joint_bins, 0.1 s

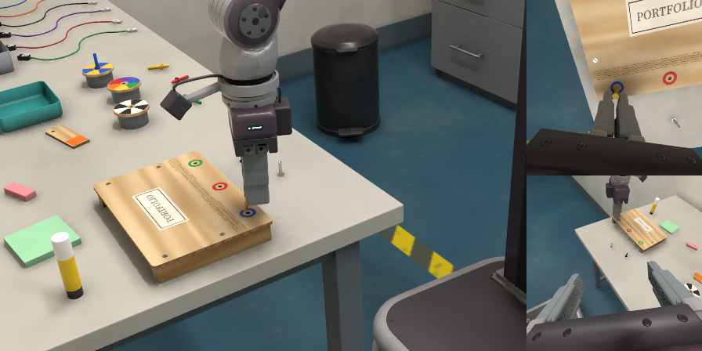R joints 25 39 41 120 -68 -60 140, 354 -131 216, 47 66 -58, 88 -40 26, 94. L joints -2 75 26 41 -1 36 164, 571 175 60, 5 1 -100, -32 -95 -3, 9. Torso joints 873. Camera 867 920 543, -33 -80 -50, -90 43 -9

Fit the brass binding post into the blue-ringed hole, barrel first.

128 128 128 128 128 128 128 255 128 129 128 128 128 128 128 20 128
